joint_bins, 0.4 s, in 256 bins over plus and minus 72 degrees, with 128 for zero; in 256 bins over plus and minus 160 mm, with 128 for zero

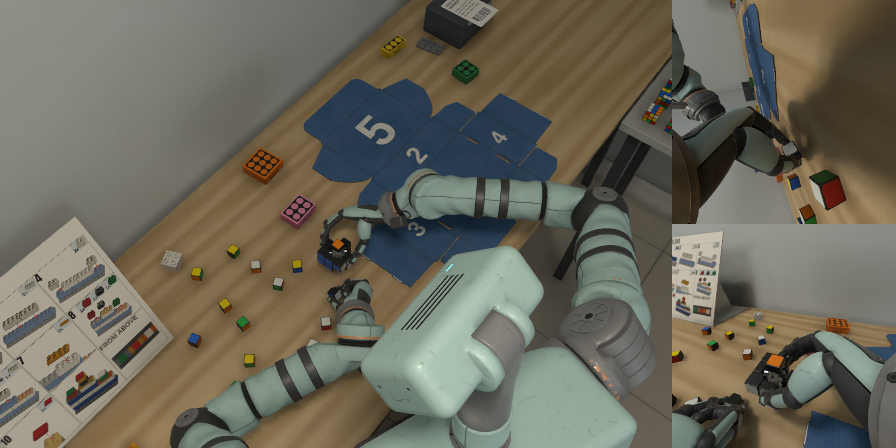R joints 58 57 -55 101 100 -38 44, 526 -72 65, -27 65 -71, 93 38 -1, 50, tips 13 7 105, 20 70 106, 5 70 105. L joints 56 24 -70 115 24 -96 38, 467 -35 20, 68 29 -67, -39 92 0, 7, tips 13 -24 105, 13 -51 106, 5 -37 53. Torso joints 183. Base. Camera -49 246 1185, 47 -26 -84, -49 -87 -1

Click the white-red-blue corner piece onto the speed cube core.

128 126 127 127 125 129 130 110 130 145 116 127 119 124 128 120 124 127 127 127 128 126 128 128 38 128 132 128 128 125 128 128 128 128 128 128 128 128
